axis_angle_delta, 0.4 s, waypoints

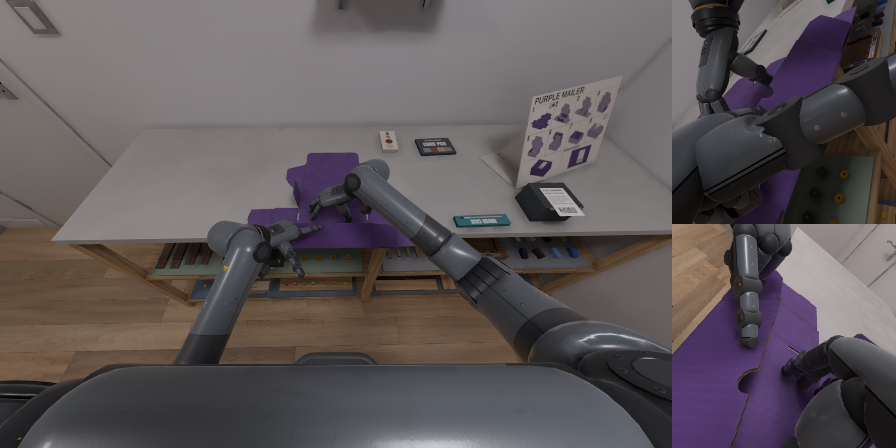R 562 16 816, 2 3 -100, 16 99 3, 96, tips 17 -13 121, 29 106 123, 6 107 125, -18 107 121. L 444 123 819, 8 -7 -99, -71 70 -11, 71, tips 125 -4 34, 33 -143 97, 6 -40 65, -13 -37 59. Base. Head 0 55. Camera 119 -1 1407, 58 0 -82, 0 -100 0

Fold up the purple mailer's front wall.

right position: -0.1 0.0 -0.8; rotation: -0.03 1.00 -0.04 0.7; gripper: 8.7; thumb: 0.0 0.5 0.1; index: 0.0 0.0 0.0; middle: 0.0 -0.6 0.1; ring: 0.0 0.0 0.0
left position: -4.2 2.4 1.2; rotation: -0.33 -0.16 -0.93 3.2; gripper: 7.0; thumb: 0.0 0.0 0.0; index: 0.0 0.0 -0.2; middle: 0.0 0.0 0.0; ring: 0.0 0.0 0.0
